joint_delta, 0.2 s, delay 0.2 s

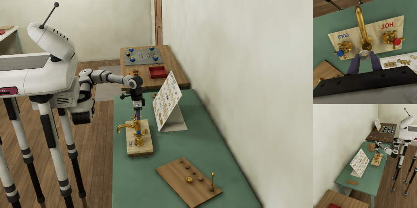R joints -93 98 76 135 74 94 -43, 541 135 175, 0 -1 -100, 1 100 -1, 30. Torso joints 674. Base. Camera 465 -1314 1027, 11 88 -47, 99 -14 -3

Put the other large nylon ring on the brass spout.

R482488521509523494514491 B500500500
